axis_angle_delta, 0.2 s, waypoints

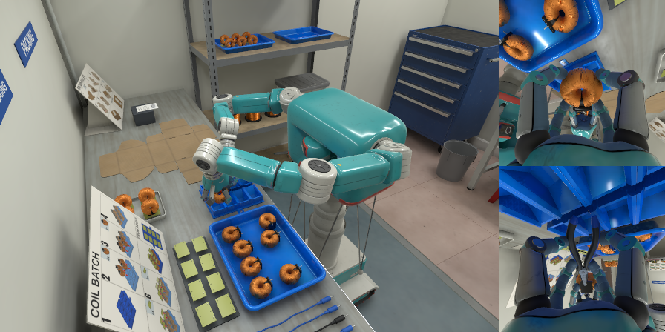R 475 -85 893, 39 59 -70, -28 80 52, 42, tips 0 -33 122, 38 0 123, 0 22 121, -19 0 121. L 540 30 951, -19 -29 -94, 95 19 -25, 56, tips 0 35 123, 36 0 123, 0 -34 123, -33 0 123. Base. Camera 795 757 1604, -37 -73 -58, -88 47 -2

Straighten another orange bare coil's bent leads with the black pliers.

right position: 0.6 0.9 1.0; rotation: -0.05 -0.21 -0.98 3.1; gripper: 2.7; thumb: -0.1 1.0 -0.3; index: -2.2 1.4 -0.7; middle: -1.0 -3.2 -2.3; ring: 3.5 0.7 -3.0
left position: 0.0 0.0 0.1; gripper: 4.1; thumb: 0.0 -1.9 -0.7; index: -2.7 0.1 -1.0; middle: 0.0 2.6 -1.0; ring: 2.5 0.1 -1.0
base: 0.0 0.0 0.0
